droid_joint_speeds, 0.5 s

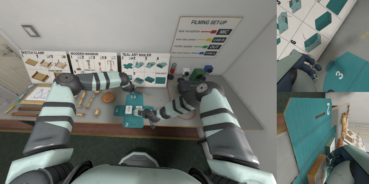R joints 98 11 31 109 -17 35 -126, 465 20 9, 64 2 -77, -2 100 1, 48, tips 7 -2 104, 10 81 105, 5 36 62, -8 34 54. L joints 100 19 67 88 54 19 -30, 572 66 89, -7 1 -100, -99 13 7, 30, tips 13 -10 91, 13 -68 92, 5 -36 63, -8 -34 56. Torso joints 734. Base. Camera 128 4 666, 63 3 -78, 5 -100 0

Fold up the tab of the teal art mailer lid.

[0.00, 0.00, 0.00, 0.00, 0.00, 0.00, 0.00, 0.41, 0.000, 0.000, 0.000, 0.000, 0.000, 0.000, 0.000, 0.000, 0.000, 0.000, 0.000, 0.000, -0.06, -0.10, -0.05, -0.30, -0.12, -0.11, -0.16, 0.63, 0.000, 0.000, 0.000, 0.000, 0.000, 0.000, 0.000, 0.000, 0.000, 0.000, 0.000, 0.000, 0.000, 0.000, 0.000, 0.000]
